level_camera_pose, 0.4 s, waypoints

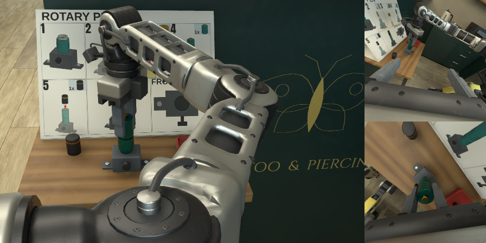R -97 430 666, 0 100 0, 37 0 93, 32. L -425 257 507, 92 34 17, 25 -19 -95, 110. Camera 533, 2 53 85, 100 -5 0
R476608416500600500537500593032 L394564377592534517525481405110

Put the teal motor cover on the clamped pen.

R476608416500600500596500529022
